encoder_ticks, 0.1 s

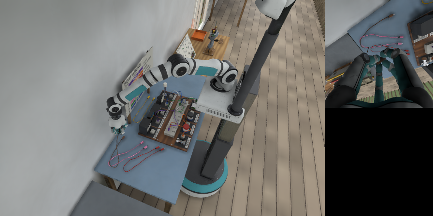R joints -42 63 59 0 57 -145, 579 474 1111, 1 1 -100, -99 -14 -1, 12, tips 0 -8 145, 19 -8 147, 9 14 145, -10 15 146, -14 -5 146. Torso joints 954. Base. Camera 84 1070 2196, 22 -62 -76, -93 -38 4
1566,2766,2719,2046,2698,393,12,0,-8,145,19,-8,147,9,14,145,-10,15,146,-14,-5,146,954,0,0,2048

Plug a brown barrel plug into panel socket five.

1550,2731,2708,2047,2719,408,0,-1,4,137,-3,4,133,7,-3,136,-1,-7,132,6,2,133,954,0,0,2048
